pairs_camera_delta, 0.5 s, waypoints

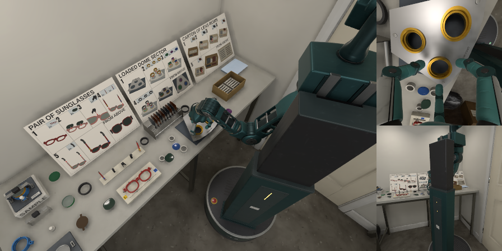R 49 8 1091, -3 57 82, 54 70 -47, 71, tips 0 -42 152, 41 24 153, -36 21 153. Base. Camera 965, 2 -57 -82

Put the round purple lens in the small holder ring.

position x=+0 y=-1 z=-2 rotation rx=+0.0 ry=+0.1 rz=-0.1 grip=+26 thumb thumb_x=+0 thumb_y=-19 thumb_z=+4 index index_x=+12 index_y=+7 index_z=+2 middle middle_x=-17 middle_y=+10 middle_z=+3 | base forward=+0 left=+0 turn_left=+0.0
